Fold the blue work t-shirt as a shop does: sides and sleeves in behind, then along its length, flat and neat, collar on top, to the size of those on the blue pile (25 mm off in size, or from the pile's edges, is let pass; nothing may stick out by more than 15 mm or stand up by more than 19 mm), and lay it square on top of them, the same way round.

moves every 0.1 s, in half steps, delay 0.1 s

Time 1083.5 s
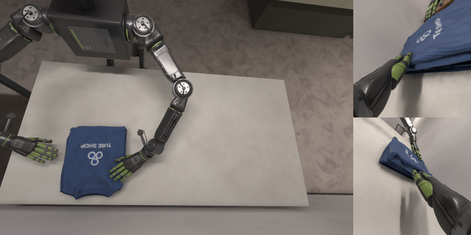C571 R352731275529595491590469469029t555604574i527644597m505653602r482644598l460623585e309672354 L459733255476596484580529552030t556396574i527356597m505347602r482355597l460377586e523672338

R505512491497490497500
R507510492499490497500
R509504493499492497500
R508504494499494497500
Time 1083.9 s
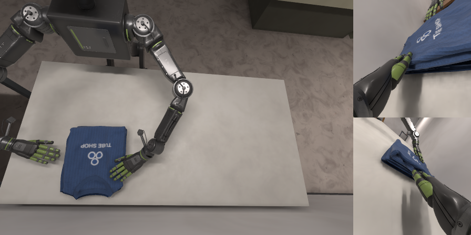C571 R353734273533594491591466476029t555604574i527644597m505653602r482644598l460623585e314675350 L459733255476596484580529552030t556396574i527356597m505347602r482355598l460377586e523672338

Lm500501502r500501502
R502498501500498500500
Lr501500500
R501498503 Lr500499499
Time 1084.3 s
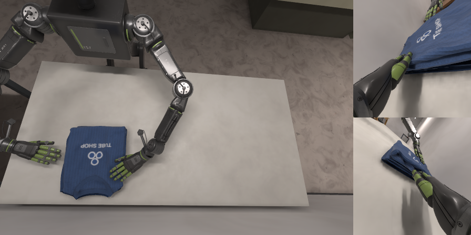C571 R354734272534594492591465478029t555604574i527644597m505653602r482644598l460623585e315675348 L459733255476596484580529552030t556396574i527356597m505347602r483356599l460377586e523672338

hold
Lm499501501r500499498
R504498501 Lm499501500
R510498501
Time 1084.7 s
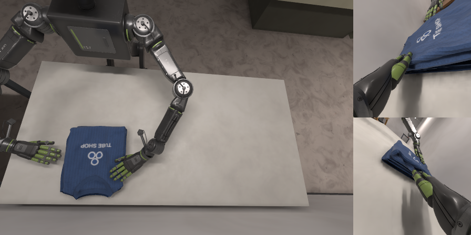C571 R354734272533594492591466478029t555604574i527644597m505653602r482644598l460623585e315675348 L459733255476596484580529552030t556396574i527356597m504347602r483355598l460377586e523673338

R515498501
R516500502 Lm500501501
R520500503
R522498504 Lm500501502
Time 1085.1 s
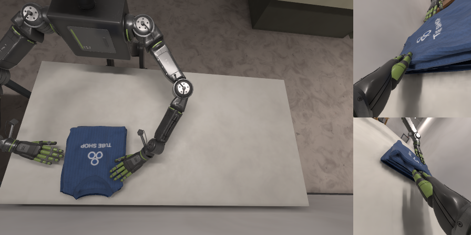C571 R358735272533594492591466478029t555604574i527644597m505653602r482644598l460623585e316676348 L459733255476596484580529552030t556396574i527356597m504347601r483355598l460377586e523672338

R520498503 Lr499499497
R520500503 Lr499499497
R522500504 Lr499498495
R524498504 Lr500497494
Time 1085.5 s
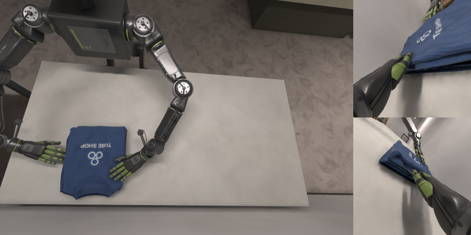C571 R362735272533594492591466478029t555604574i527644597m505653602r482644598l460623585e316676348 L459733255476596484580529552030t556396574i527356597m504346602r482355598l460377586e523672338

R523498502 Lr499496492
R523498502e505494493 Lr499495491
R522498504 Lr499497492
R518496502 Lr500501502
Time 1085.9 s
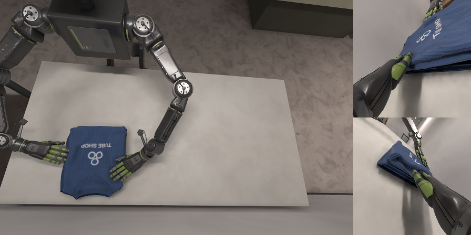C571 R367735272533594492591466478029t555604574i527644597m504653602r482644598l460623585e316675348 L459733255476596484580529552030t556396574i527356597m504346602r481350589l460377586e523673338

R516498502 Lm500502501r501503506
R514498503 Li500501500
Lr501504506
Lm500502502
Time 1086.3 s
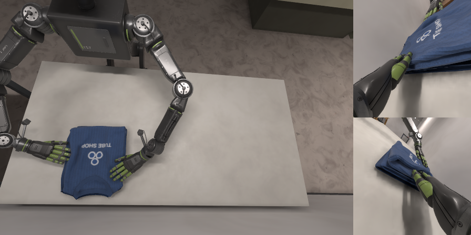C571 R370735273533594492591466478029t555604574i527644597m504653602r482644598l460623585e316676347 L459733255476596485580528552030t556396574i527357597m504347601r482353595l460377586e523672338

R501498503 Lr501503504
hold
Lr501503503
Lm500501503
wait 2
